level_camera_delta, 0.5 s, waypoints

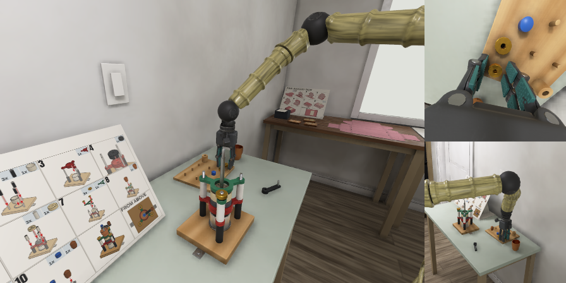R 70 389 776, 0 100 0, -93 0 37, 39. Base. Camera 423, 1 35 94, 100 -3 0

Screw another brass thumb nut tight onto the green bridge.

R499500500500500500476 B500500500
